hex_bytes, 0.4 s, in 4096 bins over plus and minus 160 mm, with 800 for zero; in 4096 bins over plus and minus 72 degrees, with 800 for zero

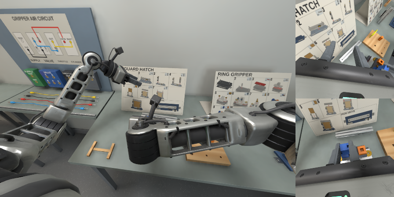R 9 313 270, 9 59 80, 99 0 -11, 21. L -55 235 447, 73 58 34, 42 0 -91, 50. Base. Head 22 38. Camera 495, 0 61 79, 100 0 0

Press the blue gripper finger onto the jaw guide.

7DB7FD817800800800FFC7FA8078028008008008C1800800800800800
